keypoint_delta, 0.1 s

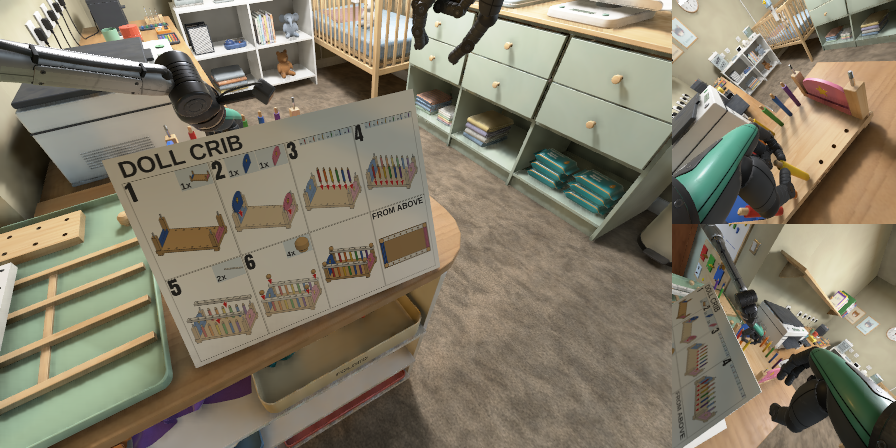R 135 133 469, -27 95 13, -85 -30 44, 34, tips 15 22 124, 24 71 125, 6 71 125, -10 40 66, -21 39 60. L -205 348 533, 0 100 2, 11 2 -99, 3, tips 17 -34 106, 18 -58 108, 7 -45 63, -10 -43 55, -22 -42 51. Base. Head 11 34. Camera 457, -3 71 70, 100 4 0

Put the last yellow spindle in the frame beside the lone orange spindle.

R500500500496499502504501498t500500500i500500500r500499500l500500500 L500506500500501505501501496t500497499i501506497m500500500r500500500l500500500 B500500500
